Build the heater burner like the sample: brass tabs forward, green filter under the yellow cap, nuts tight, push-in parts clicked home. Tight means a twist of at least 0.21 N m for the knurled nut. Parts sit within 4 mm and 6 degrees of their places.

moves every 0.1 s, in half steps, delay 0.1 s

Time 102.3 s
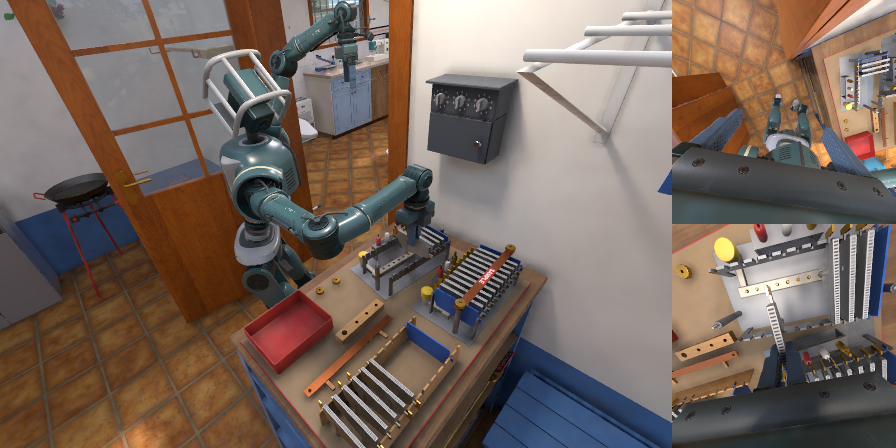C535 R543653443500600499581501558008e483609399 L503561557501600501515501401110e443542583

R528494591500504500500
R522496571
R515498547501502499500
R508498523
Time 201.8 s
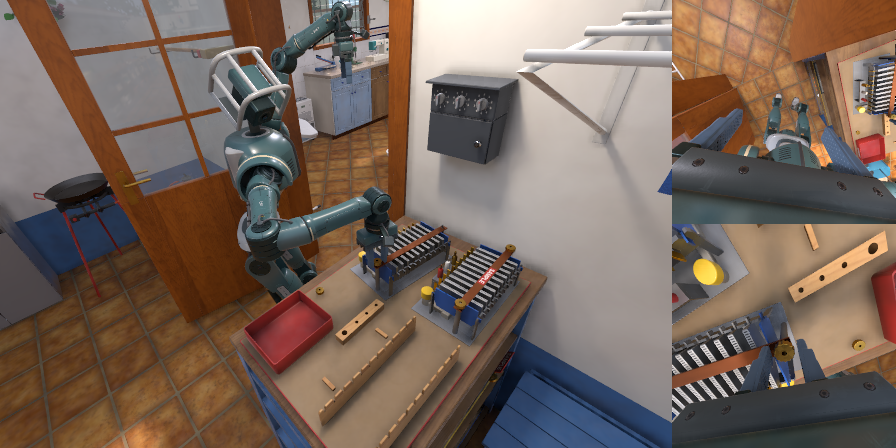C535 R513664429499600499422499437036e444613402 L501561578501600500515500401110e440542604

R500500500500406500500
R500500500500424500464
R500500500500456500500
hold
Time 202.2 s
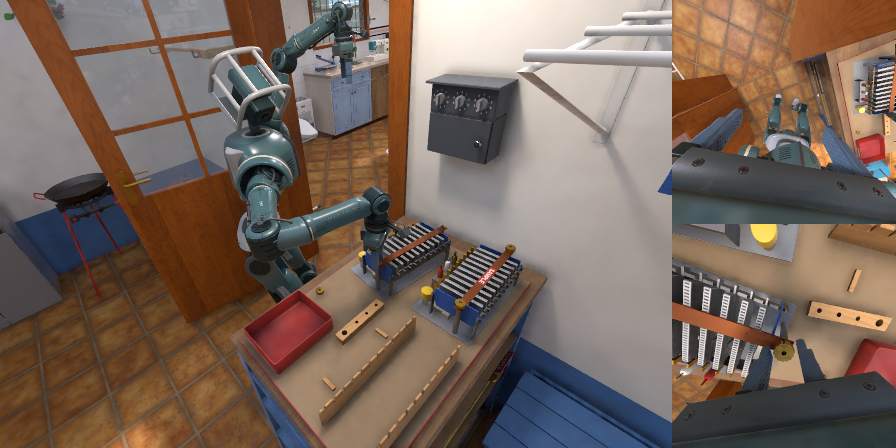C535 R513664430499600499466499406030e444613402 L501561578501600500515500401110e440542604

R500500500500498500500
hold
hold
R500500500500536500500
R500500500500572500500
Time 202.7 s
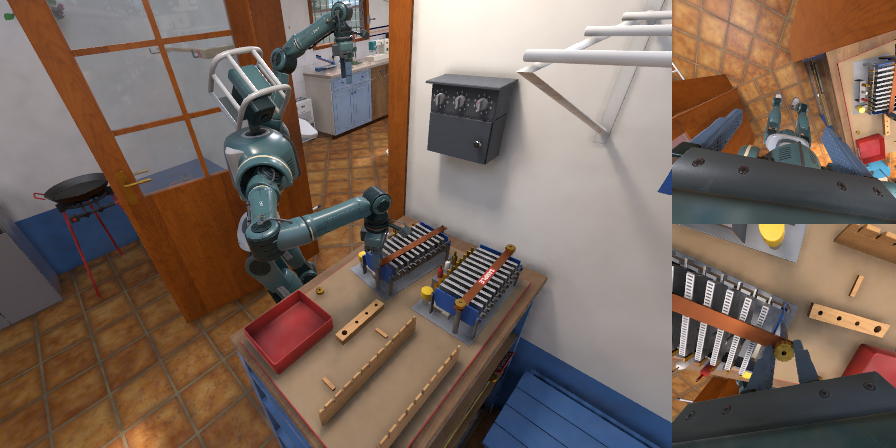C535 R513664430500600499465499406026e444613402 L501561578501600500515500401110e440542604

R500500500500592500500
R500500500500602500500
R500500500500608500500
R500500500500608500500
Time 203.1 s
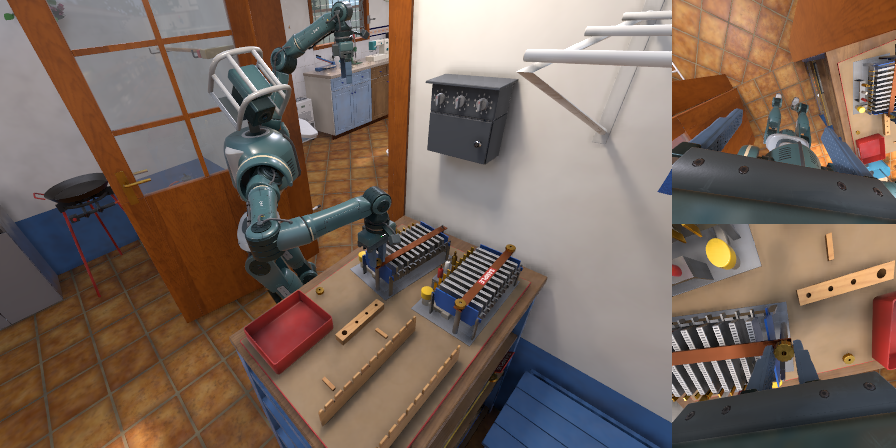C535 R513664429499600500412499453026e444613402 L501561578501600501515500401110e440542604

R501500501500608500500
R501500501500610500500
R501500501501610501500
R501500501501608501500
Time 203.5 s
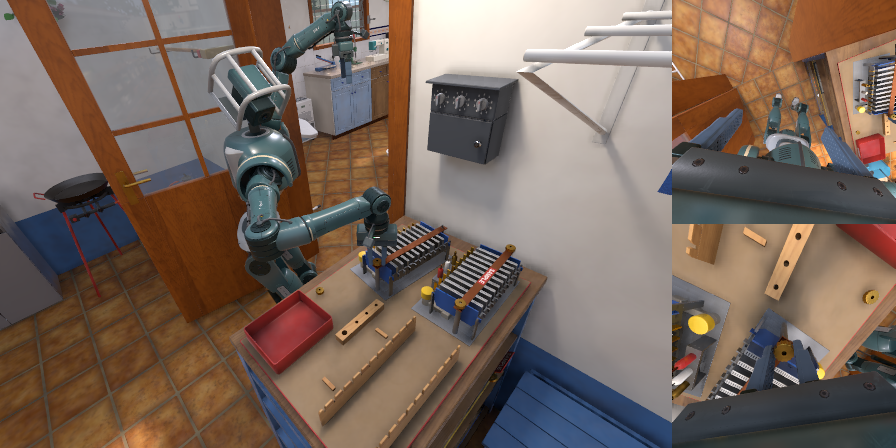C535 R513664429500600500402500522026e444613402 L501561578501600501515500401110e440542604

R501500501500608500500
R501500501500608500500
R503500500501608501500
R503500500500610500500
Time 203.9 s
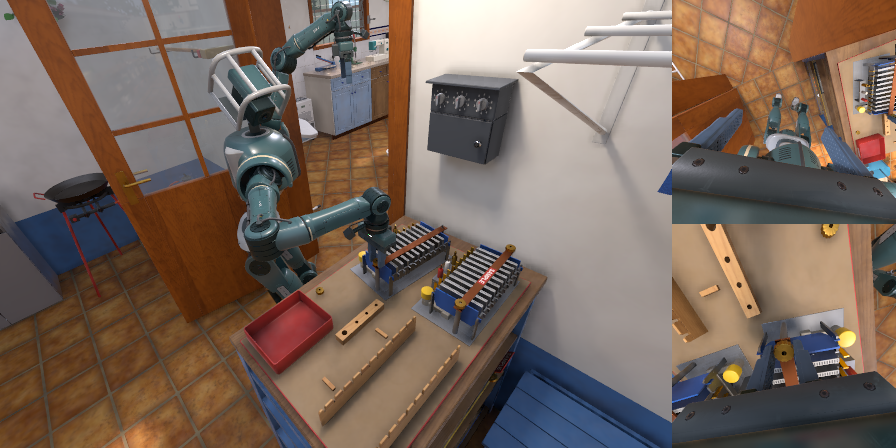C535 R513664430500600500449500586026e443612401 L501561578501600501515500401110e440542604

R503500500500610500500
R503500500500608500500
R503500500500608500500
R503500500500610500500
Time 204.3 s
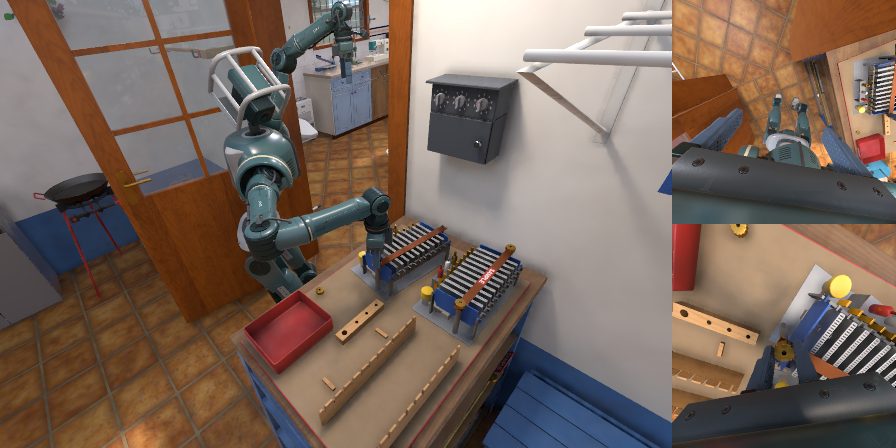C535 R513664430500600501538499592026e443612401 L501561578501600500515500401110e440542604

R503500500500610500500
R504500499500608500500
R503500497499608501500
R503500497499610501500
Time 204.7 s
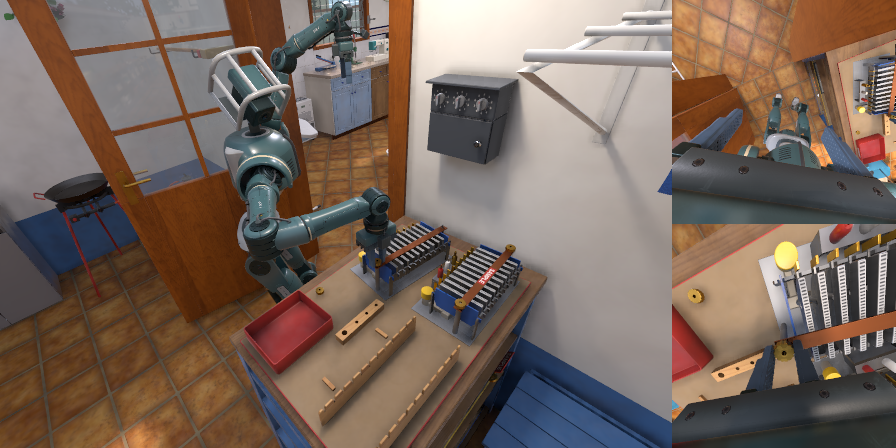C535 R513664430500600501594499535026e443612401 L501561578501600500515500401110e440542604

R501500499499610501500
R501500499500606500500
R501500499500594500500
R501500499500576500500
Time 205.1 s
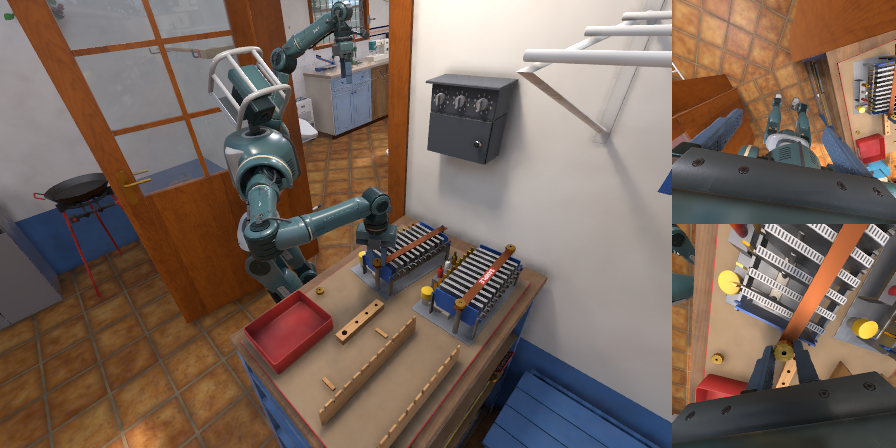C535 R513664430501600500590499457026e443612401 L501561578501600500515500401110e440542604

R501500499500544500500
hold
hold
hold
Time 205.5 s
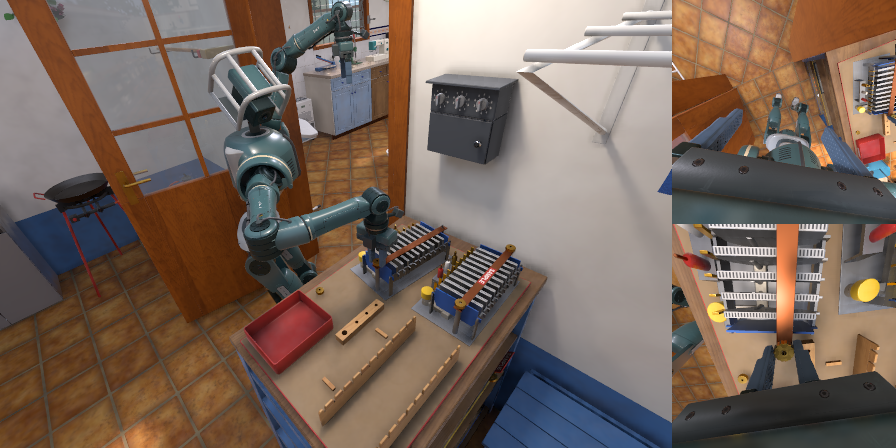C535 R513664430501600500575499434026e443612401 L501561578501600500515500401110e440542604

R501500499500466500510
R501500499500430500500
R501500499500406500500
R500500500500396500500
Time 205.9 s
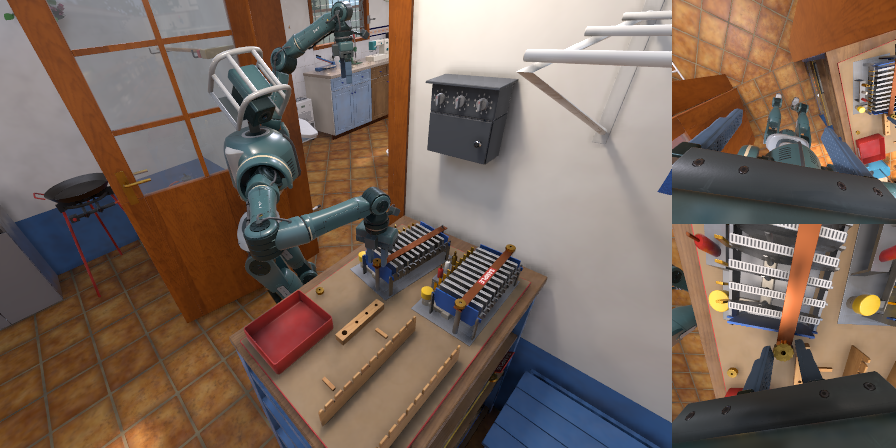C535 R513664430501600500593499463036e443612401 L501561578501600501515500401110e440542604

R499500501500392500500
R499500501500392500500
R500500500500392500500
R500500500500392500500
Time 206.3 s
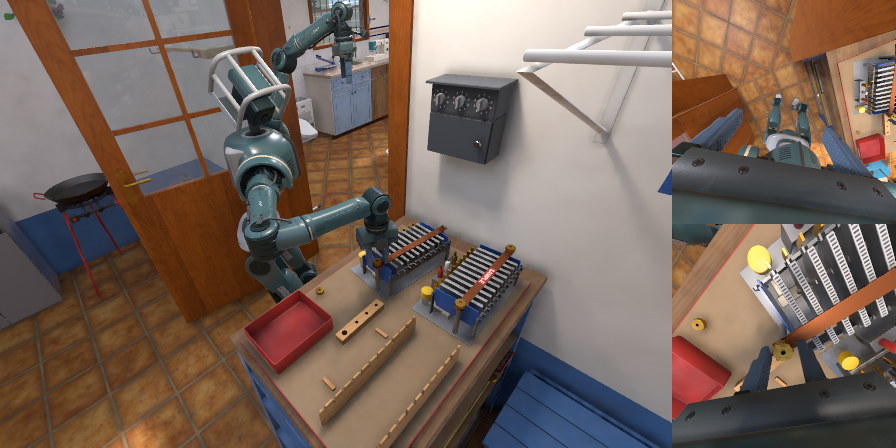C535 R513664430500600500591500542036e444612401 L501561578501600500515500401110e440542604

R500500500500392497500
R500500500500390497500
R500500500500390500500
R500500500500392500500
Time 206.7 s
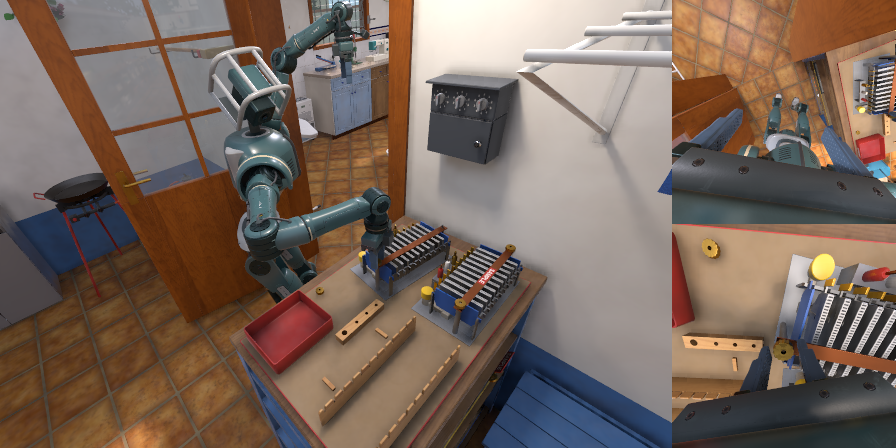C535 R513664430500600501541499591036e443612401 L501561578501600500515500401110e440542604

R500500500500392500500
R500500500500392500500
R500500500501392499500
R500500500501392499500
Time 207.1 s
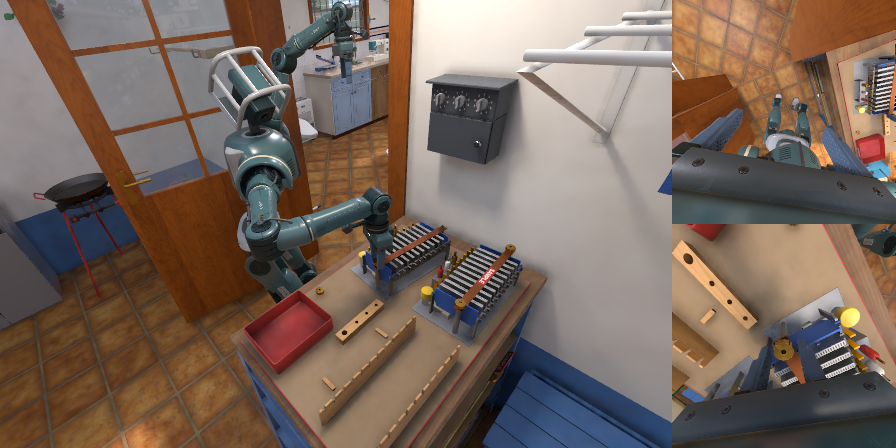C535 R513664430499600500452499588036e444613402 L501561578501600500515500401110e440542604

R499500499500392500500
R499502499500392500500
R500500500500392500500
R500500500500392497500
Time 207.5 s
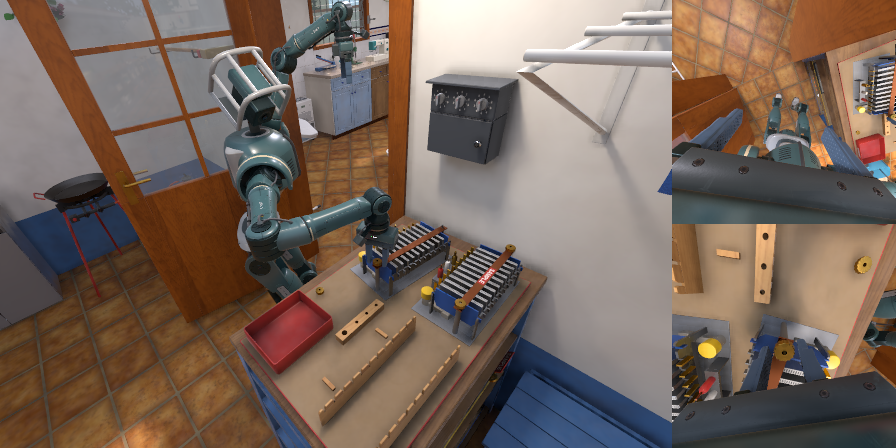C535 R513664430499600500403499525036e444613402 L501561578501600500515500401110e440542604

R500500500501392499500
R500500500500392500500
R501500501500392500500
R500500500500390500500
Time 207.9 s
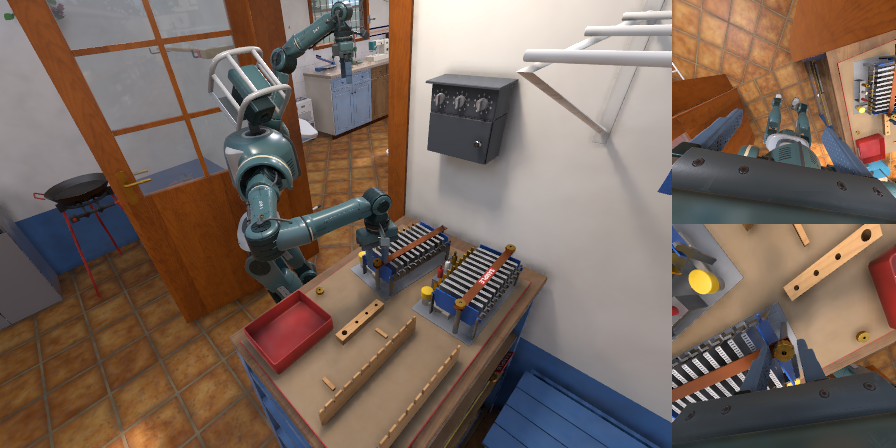C535 R513664430499600500415499447036e444613402 L501561578501600500515500401110e440542604

R500500500500390500500
R500500500500396500500
R500500500500408500500
R500500500501426499464
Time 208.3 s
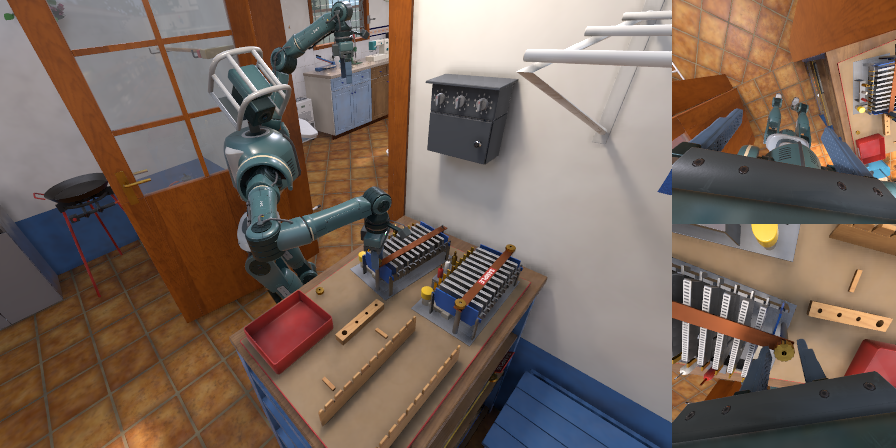C535 R513664430499600499479499402036e444613402 L501561578501600500515500401110e440542604

R500500500501456499500
hold
hold
hold
